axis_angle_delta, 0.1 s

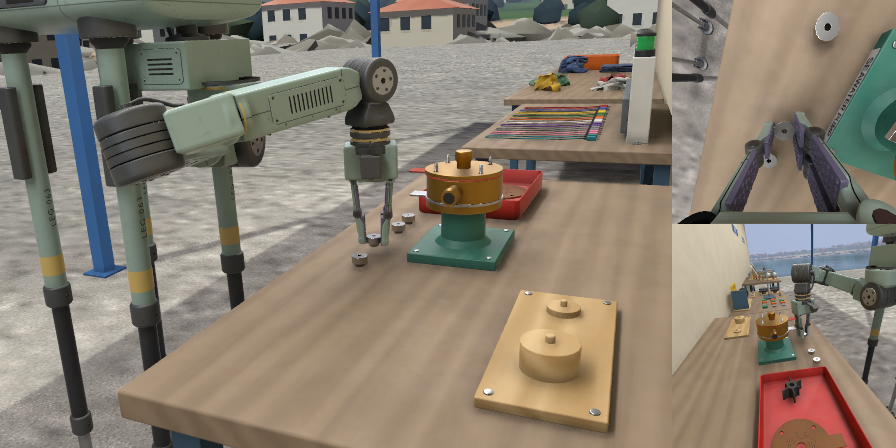R 527 -48 38, 0 0 -100, 93 36 0, 23. Base. Camera 900 -967 350, -41 86 -29, 91 42 -5

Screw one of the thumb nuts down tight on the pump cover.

position: 0.2 0.0 4.4; rotation: -0.01 0.01 1.00 15.6; gripper: 1.8
base: 0.0 0.0 0.0
